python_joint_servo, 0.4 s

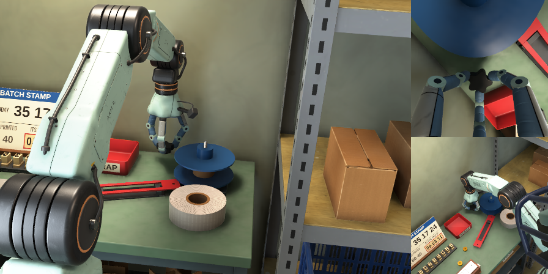R joints 15 45 63 2 64 -125, 596 -160 68, -1 0 -100, -34 94 0, 37, tips 0 -27 146, 23 14 146, -23 13 146. Torso joints 254. Base. Camera -643 -159 659, 91 -8 -41, -6 -100 5
arm.servo_j([0.255, 0.785, 1.096, 0.036, 1.123, -2.181])
arm.gripper.move(0.037)
arm.move_thumb(0.000, -0.027, 0.146)
arm.move_index(0.023, 0.014, 0.146)
arm.move_middle(-0.023, 0.013, 0.146)
torso.move(0.254)
base.move(0.000, 0.000, 0.000)

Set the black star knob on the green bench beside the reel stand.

arm.servo_j([0.249, 0.847, 1.116, 0.046, 1.034, -2.105])
arm.gripper.move(0.022)
arm.move_thumb(0.000, 0.007, 0.128)
arm.move_index(-0.013, -0.010, 0.118)
arm.move_middle(0.013, -0.009, 0.119)
